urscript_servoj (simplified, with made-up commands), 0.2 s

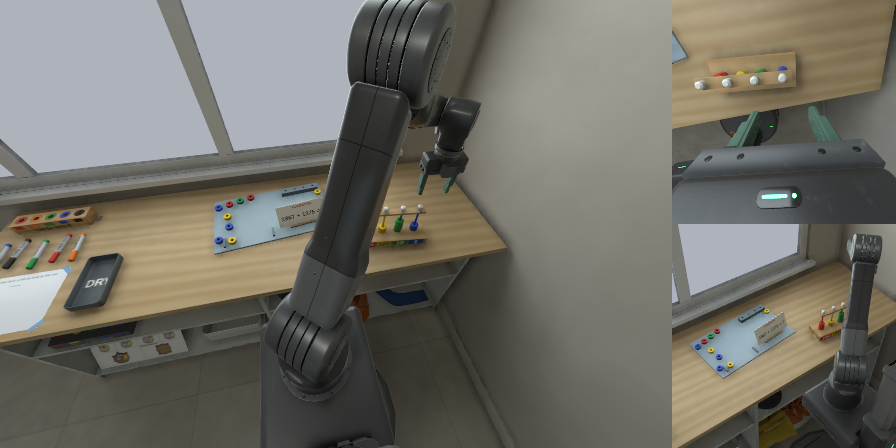R joints 43 39 74 0 67 -37, 416 -420 260, 0 0 -100, -11 -99 0, 70. Torso joints 485. Base. Head -11 49. Camera -93 -17 764, 64 -13 -75, -20 -98 0
servoj([0.7476, 0.6817, 1.2927, -0.0027, 1.1614, -0.6371])
rq_move(93)
set_torso([0.485])
set_base([0.000, 0.000, 0.0000])
set_head([-0.1999, 0.8540])

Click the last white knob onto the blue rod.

servoj([0.7527, 0.6724, 1.2948, -0.0033, 1.1722, -0.6414])
set_base([0.000, 0.000, 0.0002])
